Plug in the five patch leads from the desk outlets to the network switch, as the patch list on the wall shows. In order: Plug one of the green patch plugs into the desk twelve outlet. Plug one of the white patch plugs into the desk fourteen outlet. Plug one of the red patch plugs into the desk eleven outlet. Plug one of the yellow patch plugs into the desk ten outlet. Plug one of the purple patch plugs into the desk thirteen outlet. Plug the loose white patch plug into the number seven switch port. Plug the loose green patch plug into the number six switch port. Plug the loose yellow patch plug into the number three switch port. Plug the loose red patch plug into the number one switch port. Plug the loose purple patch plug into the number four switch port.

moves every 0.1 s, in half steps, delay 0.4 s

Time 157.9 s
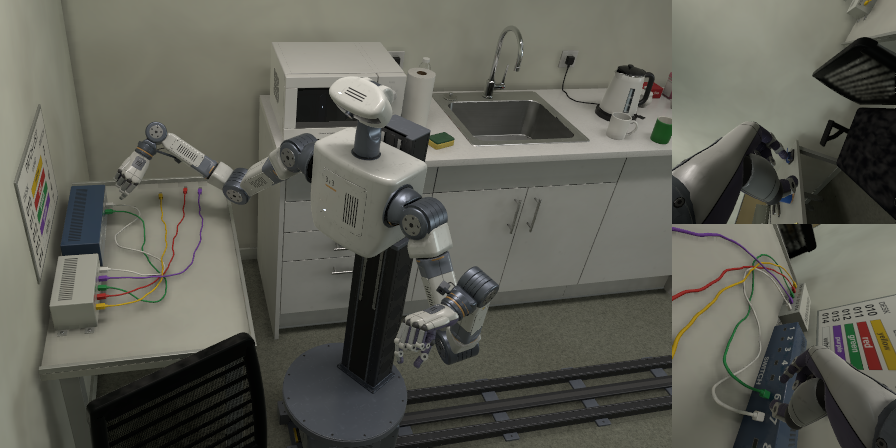C535 R351796693446584501498500400015t515526624i516568625m506543574r490540566l479539560e444789704 L562757490477578443591539516015t515474624i515431625m506456574r490459566l478461559e605801549

R524514549499540499500e530526487
R523514548500540500500
R523514548500540500500
R522512549501540499500
R522514549500540497500
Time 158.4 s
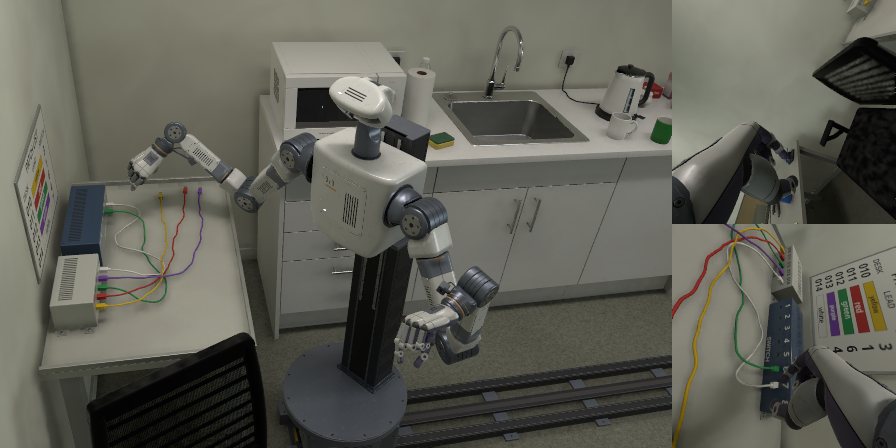C535 R359795706451585520461499408015t515526624i516568625m506543574r490540566l479539560e454797704 L562757490477578443591539516015t515474624i515431625m506456574r490459566l478461559e605801549

R522516546500540500500
R520522545500540500500
R519528544500540500500
R513536541501540499500
R509542534501540499500
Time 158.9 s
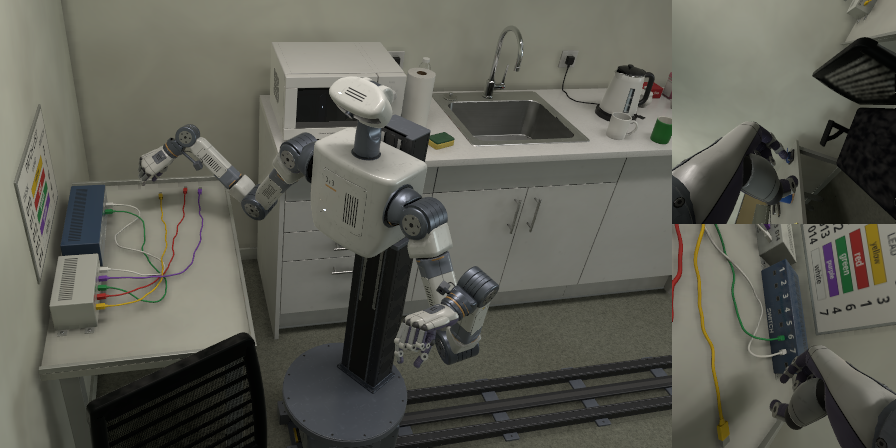C535 R365799718461585535432499427015t515526624i516568625m506543574r490540566l479539560e461802701 L562757490477578443591539516015t515474624i515431625m506456574r490459566l478461559e605801549

R504548527500540500500e508518460
R502552521499540499500
R500552514499532499500
R499546510501522499500
R497532506
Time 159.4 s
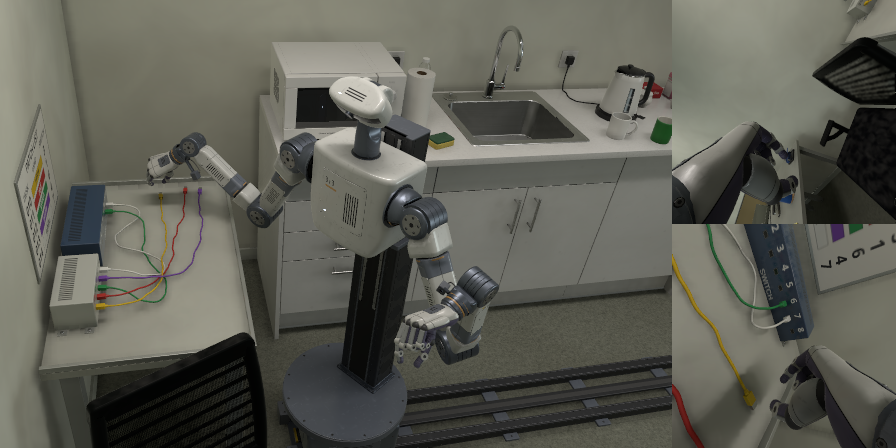C535 R369806728474585546413500452015t515526624i516568625m506543574r490540566l479539560e466806696 L562757490477578443591539516015t515474624i515431625m506456574r490459566l478461559e605801549

hold
hold
hold
R500510500499500501500
R500520500
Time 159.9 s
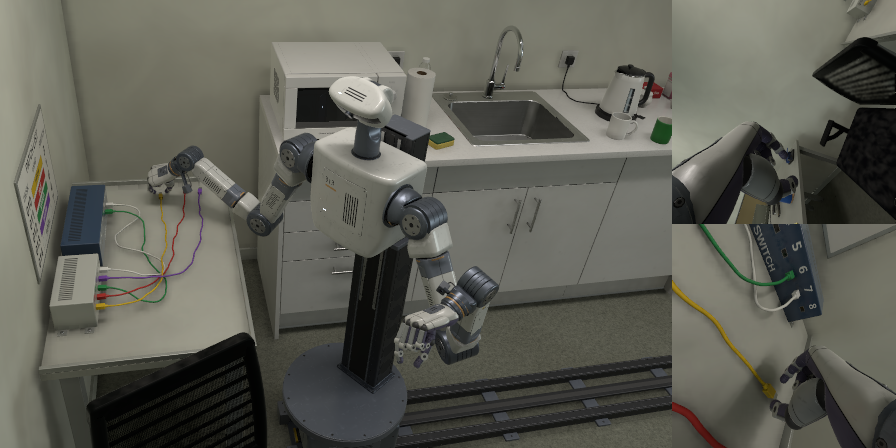C535 R370818732487585550404500474015t515526624i516568625m506543574r490540566l479539560e467809688 L562757490477578443591539516015t515474624i515431625m506456574r490459566l478461559e605801549

R500524500
R500520500
R500512500
hold
hold
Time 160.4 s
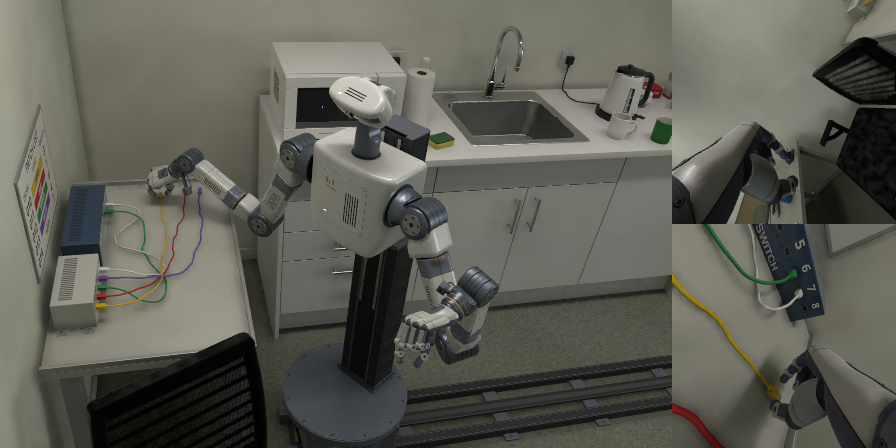C535 R370820732486586550404499474015t515526624i516568625m506543574r490540566l479539560e467809688 L562757490477578443591539516015t515474624i515431625m506456574r490459566l478461559e605801549

Rt500504500i500496500
hold
Rt500504500
Rt500503500i500496500
Rt500503500i500496500
